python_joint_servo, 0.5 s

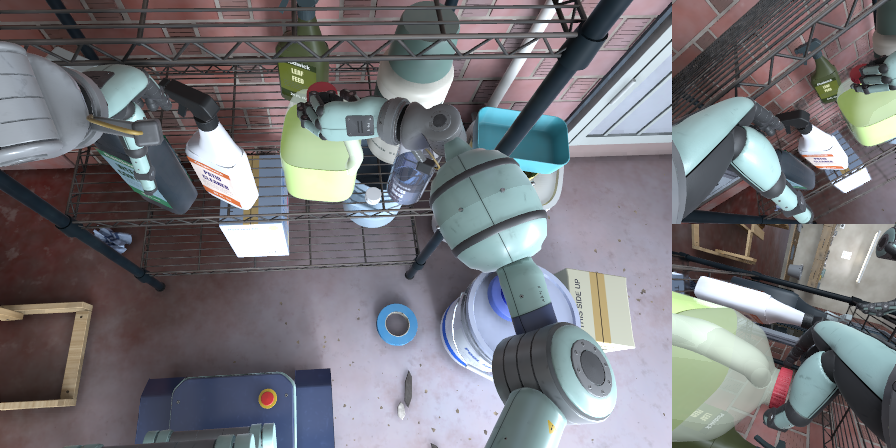R joints 55 48 -52 74 127 -46 -142, 704 -252 254, 87 30 -40, -32 95 1, 40, tips 14 9 124, 15 84 125, 6 44 74, -10 40 66. L joints 92 13 -75 99 56 -99 78, 551 -41 377, 0 0 -100, -100 0 0, 96, tips 15 12 123, 21 -106 124, 4 -106 125, -13 -107 122. Torso joints 240. Camera 261 -227 793, 38 -6 -92, -6 -100 4
right.servo_j([0.957, 0.845, -0.899, 1.283, 2.208, -0.806, -2.486])
right.gripper.move(0.040)
right.move_thumb(0.014, 0.009, 0.124)
right.move_index(0.015, 0.084, 0.125)
right.move_middle(0.006, 0.044, 0.074)
right.move_ring(-0.010, 0.040, 0.066)
left.servo_j([1.611, 0.224, -1.317, 1.721, 0.981, -1.735, 1.368])
left.gripper.move(0.096)
left.move_thumb(0.015, 0.012, 0.123)
left.move_index(0.021, -0.106, 0.124)
left.move_middle(0.004, -0.106, 0.125)
left.move_ring(-0.013, -0.107, 0.122)
torso.move(0.240)

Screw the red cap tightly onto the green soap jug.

right.servo_j([0.960, 0.846, -0.902, 1.285, 2.204, -0.808, -2.483])
right.gripper.move(0.034)
right.move_thumb(0.014, 0.014, 0.124)
right.move_index(0.015, 0.078, 0.125)
right.move_middle(0.006, 0.044, 0.073)
right.move_ring(-0.010, 0.040, 0.065)
